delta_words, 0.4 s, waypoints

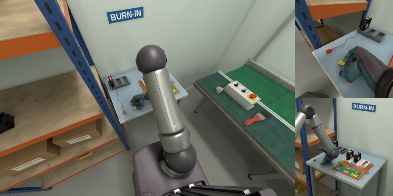R -86 710 434, -32 84 -44, -82 0 58, 3, tips 18 33 107, 18 58 108, 7 43 74, -10 40 66, -22 39 60. Base. Camera 707, 0 80 59, 100 0 0

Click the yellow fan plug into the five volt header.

R up 18 close 2t500501498i501497498m500500495r500500495l501500496 B500500500
